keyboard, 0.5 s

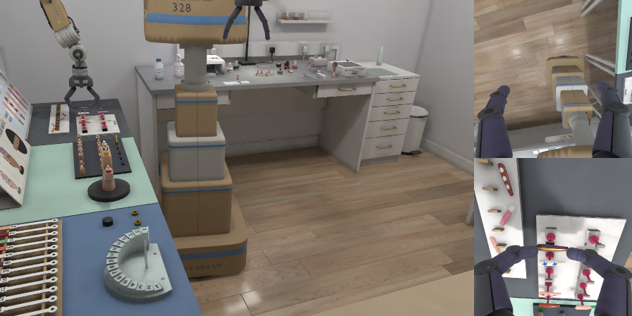R -620 592 1653, -3 100 -1, 93 3 36, 37, tips 0 -28 130, 0 26 130. L 45 226 1448, 0 100 0, -98 0 -18, 126, tips 0 75 146, 0 -74 147. Base. Camera 1412, 2 43 90, 100 -5 0

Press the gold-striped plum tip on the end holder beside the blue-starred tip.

R> f8 w4 k1 q1 x15 index 0 2 1
